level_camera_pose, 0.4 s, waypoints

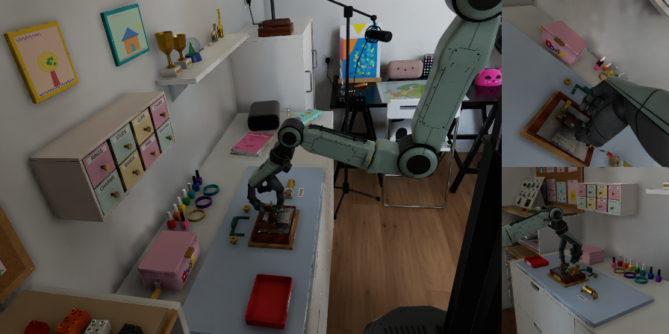R -19 692 958, 17 99 -3, -96 17 24, 38, tips 19 27 148, 31 84 150, 8 84 149, -13 48 79. Camera 1658, -6 49 87, 99 12 0
R495673490517599497404517524038t500500500i500500500m500500500r500500500

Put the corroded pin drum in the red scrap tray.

R497680489519598496405519524038t500501500
